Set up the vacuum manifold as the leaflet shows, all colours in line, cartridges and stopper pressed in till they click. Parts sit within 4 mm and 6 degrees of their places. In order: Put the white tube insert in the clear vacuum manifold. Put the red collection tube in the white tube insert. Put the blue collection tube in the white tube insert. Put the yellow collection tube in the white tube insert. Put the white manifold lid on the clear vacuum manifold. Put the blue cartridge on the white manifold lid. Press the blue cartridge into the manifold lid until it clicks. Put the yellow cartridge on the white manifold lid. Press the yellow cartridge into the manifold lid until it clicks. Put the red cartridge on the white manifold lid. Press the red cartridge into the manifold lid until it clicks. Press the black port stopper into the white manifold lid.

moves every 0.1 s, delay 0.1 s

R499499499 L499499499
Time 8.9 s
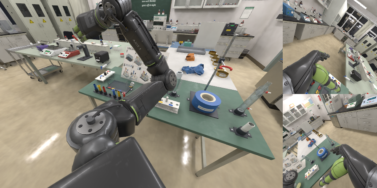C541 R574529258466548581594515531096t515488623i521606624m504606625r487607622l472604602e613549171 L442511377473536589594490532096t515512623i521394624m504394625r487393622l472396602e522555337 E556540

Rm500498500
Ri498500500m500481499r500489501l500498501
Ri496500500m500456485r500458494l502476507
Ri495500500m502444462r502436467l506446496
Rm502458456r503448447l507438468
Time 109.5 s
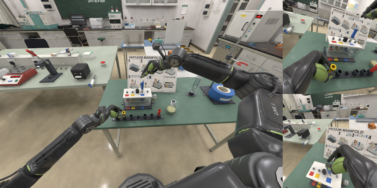C542 R500572375436577495493500600000t515538624i516556626m506544575r490541566l479539560e598550314 L469620338574565519524501403005t515469625i516442626m506457574r490460566l479461559e394605244 E481542

Lt501491498i501508498m500500497r500500497
Lm500500497r500500497l501499497
Lm500500497
L499497499m500500497r500500497
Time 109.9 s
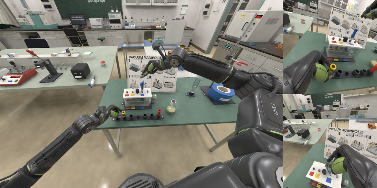C542 R500572375436577495493500600000t515538624i516556626m506544575r490541566l479539560e598550314 L469620338574565519524501403003t515468625i516442626m506456571r490460562l479461556e394605244 E481542

L499486499m500500497r500499498l500499498
L500473499
L501463503m500500497r500499498
L503458508
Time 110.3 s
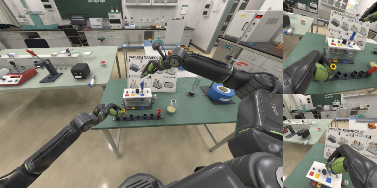C542 R500572375436577495493500600000t515538624i516556626m506544575r490541566l479539560e598550314 L469614338574565519524501403003t515468625i516442626m506456567r490459559l479459553e393603245 E481542

L507458518e505480530
L510460528m500499499r499499499l500499499e511478536
L512466536e517479539
L513472539
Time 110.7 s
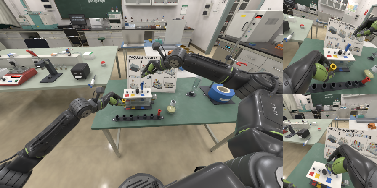C542 R500573375436577495493500600000t515538624i516556626m506544575r490541566l479539560e598550314 L472598346574565519524501403004t515468625i516442626m506456565r490459558l479459552e395596258 E481542

L514476542
L514480542
L513488538
L511495532
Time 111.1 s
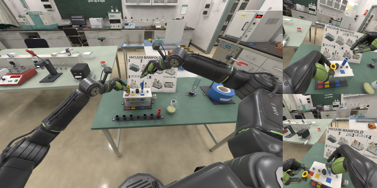C542 R500572375436577495493500600000t515538624i516556626m506544575r490541566l479539560e598550313 L477587364574565518523500403004t515468625i516442626m506455565r490458557l478458552e405587273 E481542

L506503520
L502509509
hold
L499502499
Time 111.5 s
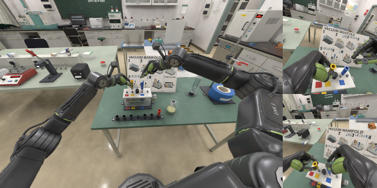C542 R500572374436577495493500600000t515538624i516556626m506544575r490541566l479539560e598550313 L481588373574565518523500403004t515468625i516442626m506455565r490458557l478458552e412584279 E481542

hold
hold
R490504498 L499500499500500499500
R479510498 L498501499499500498500
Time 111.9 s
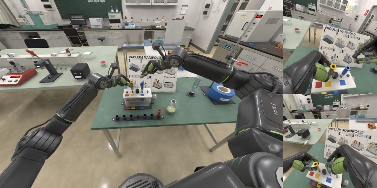C542 R500572375436576495493500600000t515538624i516556626m506544575r490541566l479539560e598550313 L481589374574565519524501403004t515468625i516442626m506455565r490458557l478458552e413585279 E481542

R469512497 L498502499
R464511497 L498503499500500499500
R469511497e478502514 L499503499
R478509497e485502509 L500503498
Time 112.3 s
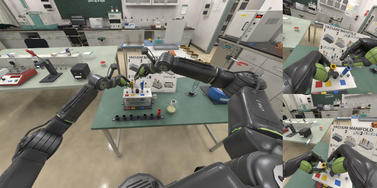C542 R486578374436577495493501600000t515538624i516556626m506544575r490541566l479539560e590551319 L480590374575563518524499403004t515468625i516442626m506455565r490458557l478458552e413586278 E481542

R489504497e491502505
R496502498e496501502 L500501498
hold
hold
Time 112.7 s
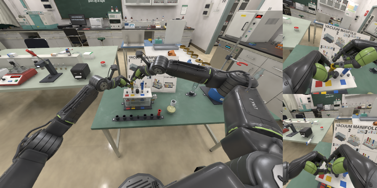C542 R482580373436577495493500600000t515538624i516556626m506544575r490541566l479539560e586552321 L480591374575563518524500403004t515468625i516442626m506455565r490458557l478458552e413586278 E481542

R500504499
R500509499
R500510498
R500507498 L500501499
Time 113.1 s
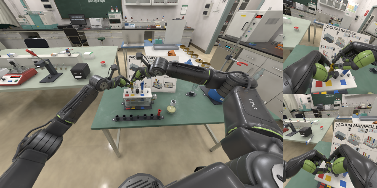C542 R483583373436577495493500600000t515538624i516556626m506544575r490541566l479539560e586553321 L480591374575563518524500403004t515468625i516442626m506455565r490458557l478458552e413586278 E481542

R500506499 L500502498
R499508499 L500502498
R499510499 L499502499
R500512499 L500502499
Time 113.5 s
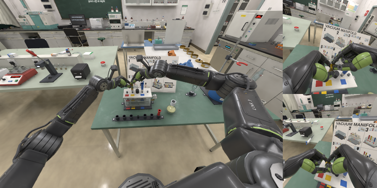C542 R482585374435576496493500600000t516537624i517556626m506544575r490541566l479539560e586554321 L480591374575563518524500403004t515467625i516442626m506455565r490458557l478458552e413586278 E481542

R500511499t498500500i499501500
L500499500
Rt497501500
Ri499502500
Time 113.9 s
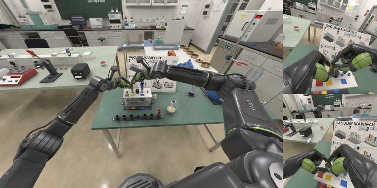C542 R482586374435576496493499600000t516537625i516556625m506544575r490541566l479539560e586555321 L480592374575563518524499403004t515467625i516442626m506455565r490458557l478458552e413587278 E481542

Rt497500500
hold
Rt496500499
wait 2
Rt498503499i500499499m500500499
Rt499507498i501494498m500500497r500500498l500500498
Rt499509498i501493498r500500497l500500497
R500506498m500500497 L499498499
R500504498m500500497r500500497l501500497
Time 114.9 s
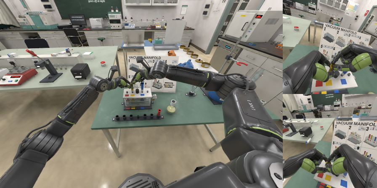C542 R482586374435576496493500600000t517538624i516556625m506544572r490540564l479539558e586555321 L480592374575563518524499403004t514467625i516442626m506455565r490458557l478458552e413587278 E481542

R499502499t499508497m500500497r500500497
R499500499
R499498498t499506498i501494498 Lt501496499i501505499
R499494498t499502499i500498499m500500501r500500502l500500501 Lt499500500i500501500
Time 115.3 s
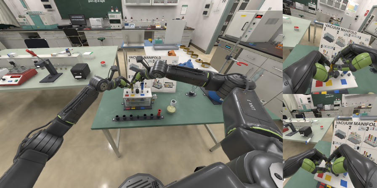C542 R483586374435576495493500600000t516538624i516556625m506544569r490540561l480539555e586555321 L480592374575563518524499403004t514467625i516442626m506455565r490458557l478458552e413587278 E481542

R499491498t499497500i500503500m500500502r499501503l500500503 Lt500502500i500498500
R499489498t499495500i499504500r500500504 Lt500504500i499496500
R500492498m500500502l500500503 Lt501510500i499488499m500500502r500500502l500501502
Rm500500502r500500502 Lt501511500i499487499m500502504l500502503
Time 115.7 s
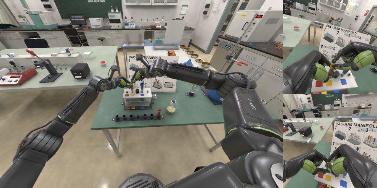C542 R482583373436576495493500600000t515536624i516558625m506544571r490541564l479539558e586554321 L480592374575563518524499403007t514470625i516440626m506455565r490458557l478458552e413587278 E481542

Rm500500502 Lt501505500i500491499m500501503r500501506l500501502
Rm500500502 Lm500502505l501502503
Rr500500501 Lm500500506r500500504l501502503
Li500501500r500500502
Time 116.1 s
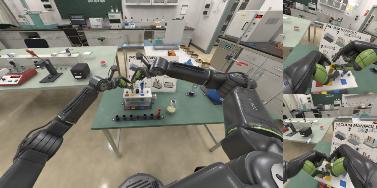C542 R483582373436576495493500600004t515533624i515561625m506544573r490540565l479539559e586553321 L480592374575563518524499403020t515478625i515429625m506457569r490459562l478460555e413587278 E481542

Lm500500502r500500502l500500502
Lm500499501
Ll501500501
Lr500501501l501500502
hold
L500499498l500499501
hold
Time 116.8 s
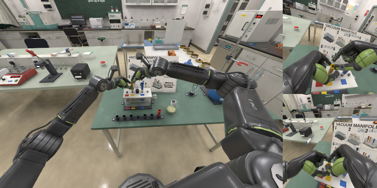C542 R483583373436576495493500600004t515533624i515561625m506544574r490540566l479539559e586553321 L480592374575563518524499403020t515477625i515429625m507456574r490460566l479461560e413587278 E481542

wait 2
R501485500500498501500
R504473502500495502500t500504500i500496500 L498497498
R512468505500492504500t501503499i501497499r500500499 L493488497
R519473508500490505500t500504500i500496500r499500500e511494493 L488478496
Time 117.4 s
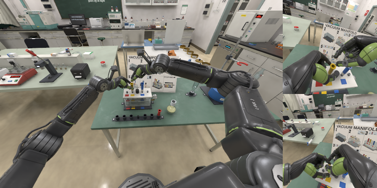C542 R483577374435576493490500599004t515533624i515560625m506544574r490540566l479539559e587552320 L480592373575563518524499403020t515477625i515429625m507456574r490460566l479461560e413587277 E481542

R517487508500491505500i500497499r500500499e510499494 L489473495500501500500e495493500
R509502504500493504500t501505498i501494498m500500497r500500498l500500498 L495474493500502500500e492485503
R503508501499496502500t500499500i500499500m500499500r501500500l500500501 L507481487500503500500e494489502
Rt500503499i500497499m500500499r500500499l500500499 L517488482500503500500e500497501
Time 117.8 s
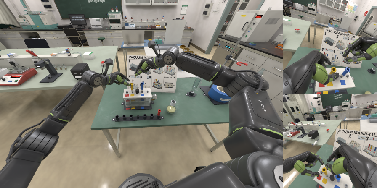C542 R490572377432571484477500597000t515538624i516555624m506544573r490540565l479539559e591551318 L477582372576563517523499403020t515477625i515429625m507456574r490460566l479461560e410582278 E481542

Rt499497501i499504501m500500502r500500501l500500501 L530501476500503500500e506507500
Rt500503499i500498499m500500499r499500499l500500499 L538509473500504500500
Rt501505499i501496499m500500497r500500497l501500497 L540516473500504500500
L539519474500503500500
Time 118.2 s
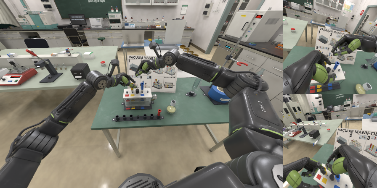C542 R490573377431570483476500597000t515538623i516555624m506544574r490540565l479539559e591552318 L489582363576563514518500402020t515477625i515429625m507456574r490460566l479461560e411584278 E481542

Rm500500497r500500497 L539522474501503500500
Rt500496501i499505501m500500504r500500504l500500503 L538523475501503500500
Rt499500500i499500500m500500503r500500503l500500503 L537525476500502500500
Rt499497501i499504501m500500504r500500504l500500503 L537526476500502500500
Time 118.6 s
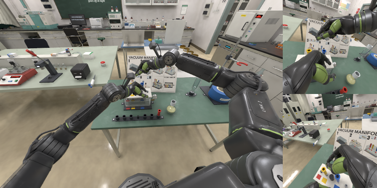C542 R490573377431570483476500597000t516540623i517553624m507544571r490540562l479539556e591552318 L505592353576564511514500401020t515477625i515429625m507456574r490460566l479461560e418592277 E481542

Rt500502500i500498500m499500500r500501500 L535527477500503500500
Rt501506498i501494498m500500497r500500497l500500498 L531528480500504501500e517515495
Rl501500497 L523525485500503501500e512511496
Rt500497501i500503501m500500501r500500501l500500501 L515520490501503500500
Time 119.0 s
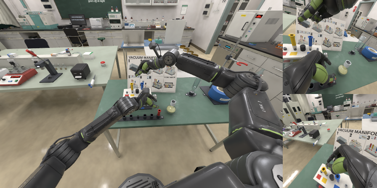C542 R490573377431570483476500597000t515540623i516554624m506544573r490541565l479539559e591552318 L521604344576564507509500400020t515477625i515429625m507456574r490460566l479461560e426600274 E481542

Rl500500502 L506511495
Rr500500502
Rm500500501r500500501
hold
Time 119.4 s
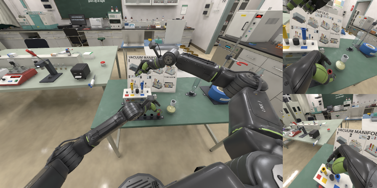C542 R490572377431570483476500597000t515538624i517556625m506544574r490540565l479539559e591552318 L525609341577564506507501400020t515477625i515429625m507456574r490460566l479461560e428603273 E481542

L500500499
L499511499
L499521499
L499524499
L499519498500500500500
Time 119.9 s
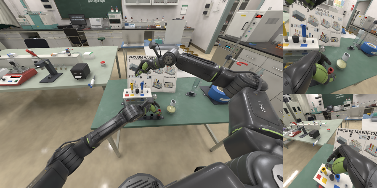C542 R490572377431570483476500597000t515538624i517556625m506544574r490540566l479539559e591552318 L525614342576564506507501400020t515477625i515429625m507456574r490460566l479461560e428605271 E481542

L499511498
hold
hold
Lt500494500i500505500
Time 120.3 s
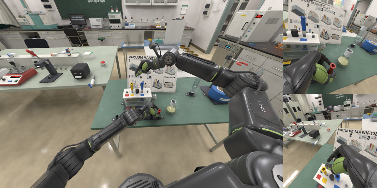C542 R490572377431570483476500597000t515538624i517556625m506544574r490540566l479539559e591552318 L525620341576564506507501400020t515477625i515429625m507456574r490460566l479461560e429607269 E481542

hold
Lt500494500i500505500
Lt500494500i500505500
Lt500495500i500505500
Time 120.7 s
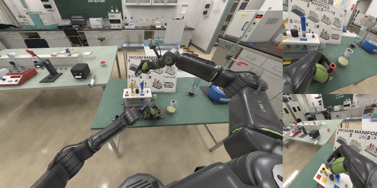C542 R490572377431570483476500597000t515538624i517556625m506544574r490540566l479539559e591552318 L525620341576564506507501400011t515471625i515434626m507456574r490460566l479461560e429607269 E481542

Lt500495500i500505500
Lt500495500i501506500
Lt500494500i501506500
Lt500496499i501504499
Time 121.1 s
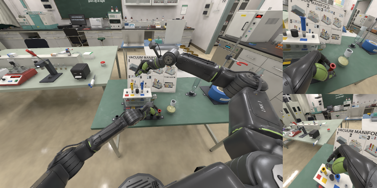C542 R490572377431570483476500597000t515538624i517556625m506544574r490540566l479539559e591552318 L525620341576564506507501400004t515467625i516439626m507456574r490460566l479461560e429607269 E481542

Lt500492497i501507497m500500497r500500497l500500498
Ll501500497
Lt501489497i501510497m500500497r500500497
Lm500500497r500500497l501499497
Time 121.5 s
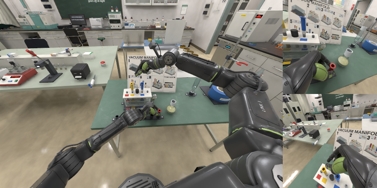C542 R490572377431570483476500597000t515538624i517556625m506544574r490540566l479539559e591552318 L525620341576564506507501400003t515466625i516440625m507456571r490460564l479461557e429607269 E481542

hold
Lm500500497r500500497l500500498
L499497499m500500497r500499497l500500498
L499486499
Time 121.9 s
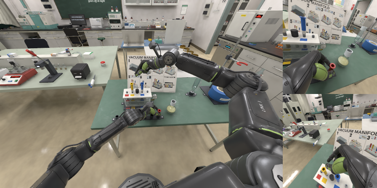C542 R490572377431570483476500597000t515538624i517556625m506544574r490540566l479539559e591552318 L525620341576564506507501400002t515465625i515440626m507456568r490460560l479460555e429607269 E481542

L499473499m500500497l500499498e498488510
L494465501500499500500e495485512
L486463502500497500500r500499499l500499499e492485510
L475463505500496500500e485484508
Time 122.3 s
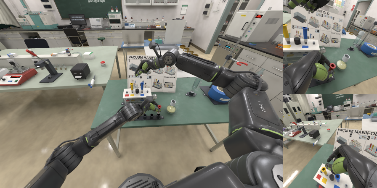C542 R490572377431570483476500597000t515538624i517556625m506544574r490540566l479539559e591552318 L523609342576564507508500400003t515465625i515440626m507456565r490459559l478459553e427603272 E481542

L466462509500497500500
L459465511500497500500
L457468512500497500500
L457472514500497500500
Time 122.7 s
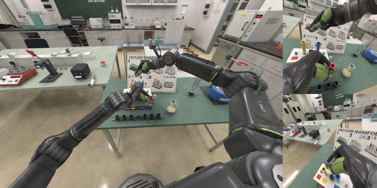C542 R490573377431570483476500597000t515538624i517556625m506544574r490540566l479539559e591552318 L508594346576564511514501401002t515465625i515440626m507456565r490459558l478459552e419596275 E481542

L456474517500498500500
L455477519500498500500
L455481522500497500500e480482498
L456487526500496500500e484484499
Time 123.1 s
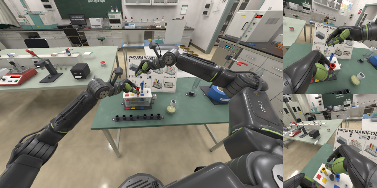C542 R490573377431570483476500597000t515538624i517556625m506544574r490540566l479539559e591552318 L489584354575564513517500401002t515465625i515440626m507456565r490459558l478459552e409589274 E481542

L459494530501496500500e490488500
L467504532501497500500
L477512531500497500500
L487516522500497500500
